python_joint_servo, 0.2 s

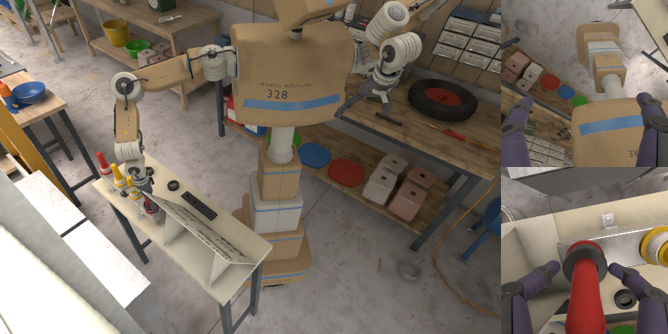R joints 61 80 -109 84 -43 0 -117, 220 -580 961, 0 0 -100, -85 -52 0, 60, tips 0 -39 146, 0 38 146. L joints 151 8 -125 93 -73 74 -108, 290 154 1422, -27 0 -96, 0 -100 0, 126, tips 0 75 146, 0 -74 147. Torso joints 746. Base. Camera 976 -275 1962, -67 9 -73, 11 99 2
right.servo_j([1.069, 1.402, -1.899, 1.472, -0.743, -0.006, -2.036])
right.gripper.move(0.060)
right.move_thumb(0.000, -0.039, 0.146)
right.move_index(0.000, 0.038, 0.146)
left.servo_j([2.639, 0.132, -2.178, 1.631, -1.271, 1.292, -1.885])
left.gripper.move(0.126)
left.move_thumb(0.000, 0.075, 0.146)
left.move_index(0.000, -0.074, 0.147)
torso.move(0.746)
base.move(0.000, 0.000, 0.000)

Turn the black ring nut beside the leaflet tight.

right.servo_j([1.067, 1.400, -1.899, 1.469, -0.742, -0.004, -2.031])
right.gripper.move(0.051)
right.move_thumb(0.000, -0.034, 0.146)
right.move_index(0.000, 0.033, 0.146)
